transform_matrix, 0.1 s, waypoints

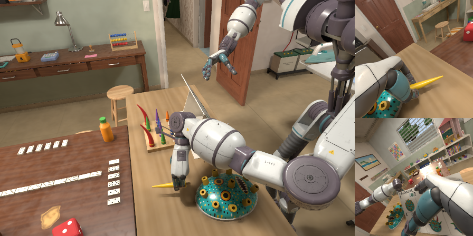R 382 -283 1077, -1 91 -42, 100 2 1, 119, tips 21 -14 152, 30 130 154, 6 130 154. L 703 150 832, 9 -1 -100, -10 -99 0, 4, tips 21 -41 153, 24 -77 155, 9 -55 80. Base. Camera 763 661 1541, -12 -79 -60, -98 18 -4
right matrix: -0.013 1.000 -0.014 0.382 0.422 0.018 0.906 -0.283 0.907 0.006 -0.422 1.077; gripper: 0.119; thumb: 0.021 -0.014 0.152; index: 0.030 0.130 0.154; middle: 0.006 0.130 0.154
left matrix: 0.991 -0.103 0.091 0.703 -0.103 -0.995 -0.012 0.150 0.091 0.003 -0.996 0.832; gripper: 0.004; thumb: 0.021 -0.041 0.153; index: 0.024 -0.077 0.155; middle: 0.009 -0.055 0.080
base: 0.000 0.000 0.000

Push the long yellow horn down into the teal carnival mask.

right matrix: -0.010 1.000 -0.012 0.383 0.424 0.015 0.906 -0.282 0.906 0.004 -0.424 1.076; thumb: 0.021 -0.013 0.152; middle: 0.006 0.130 0.155
left matrix: 0.970 -0.125 0.209 0.694 -0.111 -0.991 -0.078 0.156 0.217 0.052 -0.975 0.847; gripper: 0.000; thumb: 0.023 -0.054 0.149; index: 0.026 -0.063 0.151; middle: 0.009 -0.056 0.078
base: -0.001 0.000 0.000
